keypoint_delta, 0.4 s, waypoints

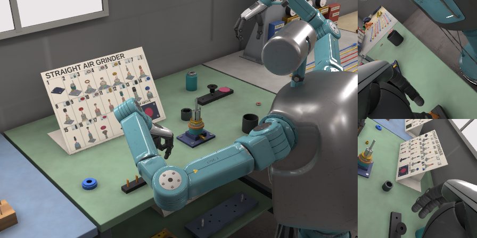R 273 569 1725, 0 100 0, -98 0 -19, 57, tips 15 11 124, 24 82 125, 6 83 125. L -62 800 1214, 0 100 0, -76 1 -65, 7, tips 15 -31 125, 15 -62 126, 7 -44 75. Base. Camera 861, -1 48 88, 100 1 0

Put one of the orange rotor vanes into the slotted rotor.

R500500499506500501496501501t500500500i500500500m500500500 L500521499503501504496501498t500500499i500500500m500500499 B500500500
